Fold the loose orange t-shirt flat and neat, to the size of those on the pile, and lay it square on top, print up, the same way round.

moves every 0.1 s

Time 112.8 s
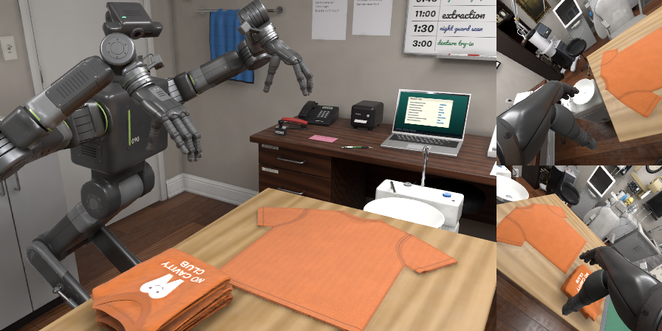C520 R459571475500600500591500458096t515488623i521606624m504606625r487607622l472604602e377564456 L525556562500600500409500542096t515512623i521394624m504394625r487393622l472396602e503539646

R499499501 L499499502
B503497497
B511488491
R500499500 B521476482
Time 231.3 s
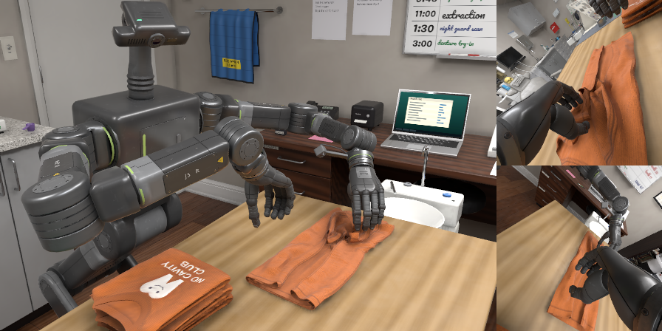C520 R506604463500600500556500583034t515522624i521571625m504572625r487572622l473574609e430570401 L565626496499597475507525596040t515480624i521426625m504425625r488425622l472423609e540587602

hold
L499499500
hold
hold
L499499500500501500500t500496500i500505500m500505500r500505500l500505500
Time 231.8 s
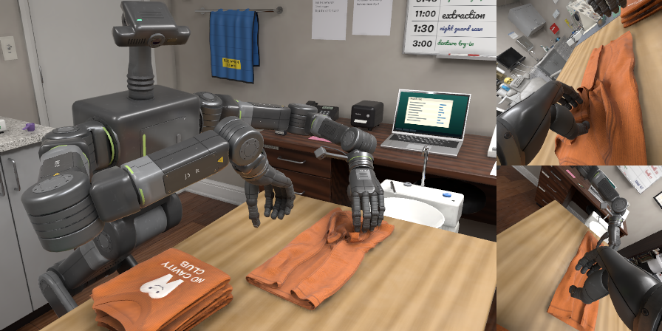C520 R506604463500600500556500583034t515522624i521571625m504572625r487572622l473574609e430570401 L565627496499597474507526596039t515480624i521426625m504425625r488425622l472423609e540587602

L499500499
L499501499i500505500m500505500r500505500l500505500
Lt500497500i500505500m500505500r500505500l500505500
L499500500t500497500i500505500m500505500r500505500l500505500
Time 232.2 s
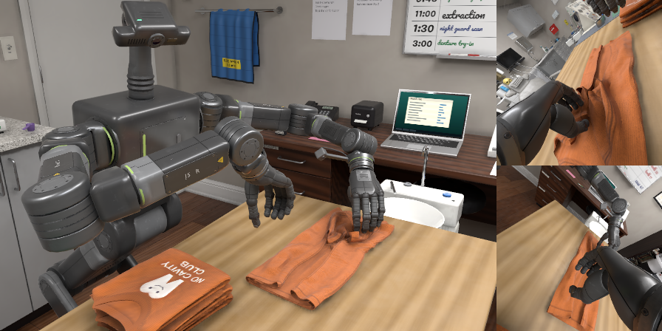C520 R506604463500600500556500583034t515522624i521571625m504572625r487572622l473574609e430570401 L565628495498597474507526596028t515476624i521433626m504432625r488432622l472430609e540587602

Lt500497500i500505500m500505500r500505500l500505500
Lt500497500i500506500m500505500r500505500l500505500
L499499500t500496500i500506500m500505500r500505500l500505500
Lt500496500i500506500m500505500r500505500l500505500
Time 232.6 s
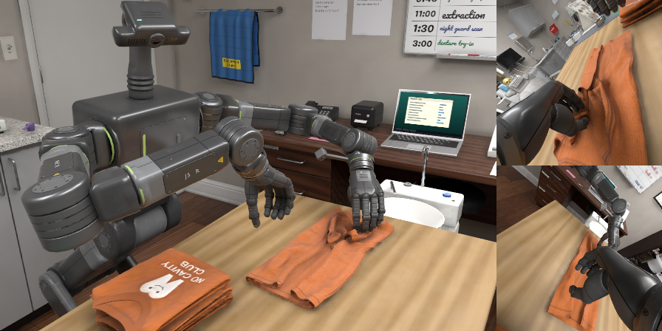C520 R506604463500600500556500583034t515522624i521571625m504572625r487572622l473574609e430570401 L565628495498597474507526596018t515472624i521440626m504438625r488438622l472436609e540588602

Lt500496500i500506500m500505500r500505500l500505500
Lt500496500i500506500m500506500r500505500l500505500
Lt500496500i500506500m500506500r500505500l501505500
Lt500496500i500506499m500506499r500505500l501505500
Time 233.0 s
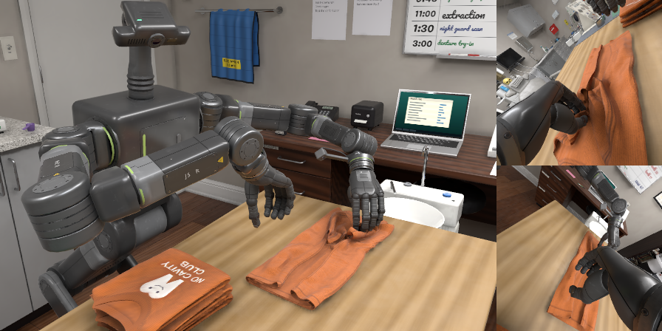C520 R506604463500600500556500583034t515522624i521571625m504572625r487572622l473574609e430570401 L565628495498597474507526596007t515467624i521447626m504445626r488444622l472442609e540588602

Lt500496500i500506499m500506500r500505500l500505500
Lt500496500i500506499m500506500r500505500l500505500
Lt500495500m500505500r500505500l500505500
Lt500494500m501504500r500505500l500505500
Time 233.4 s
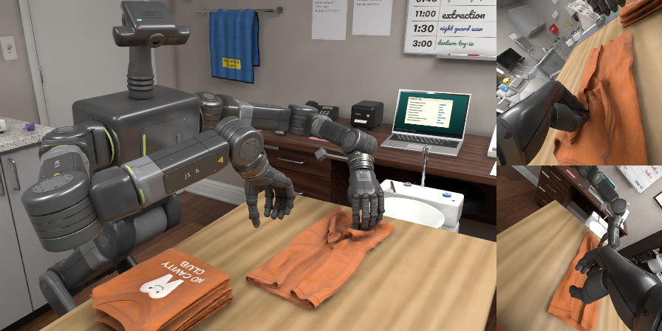C520 R506604463500600500556500583034t515522624i521571625m504572625r487572622l473574609e430570401 L565628495498597474507526596000t515466625i521451625m503451626r488450622l472448609e540588602

Lt500493499
Lt500490497i499505498m501503499
Lt502476490i498513494m500507496
Lt504464482i497520490m501511493
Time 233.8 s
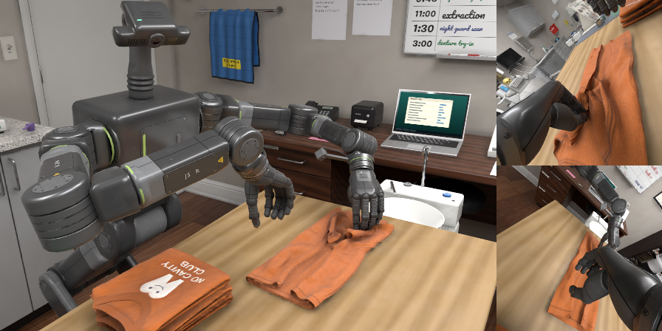C520 R506604463500600500556500583034t515522624i521571625m504572625r487572622l473574609e430570401 L565628496498597474507526596000t514464625i519451625m504453626r488453622l472451609e540588602

L499496500501500500500t505461480i498521489
L499489500502500500500
L500483499503500500500
L501479497504500500500
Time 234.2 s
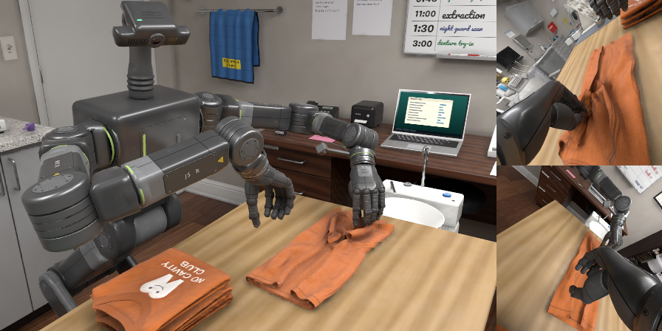C520 R506604463500600500556500583034t515522624i521571625m504572625r487572622l473574609e430570401 L565625496498597477507524597000t513460624i522452625m502453625r488453622l472451609e540586601

L503477496504499500500
L505475495505498499500
L507475494505497499500
L509475491505497500500
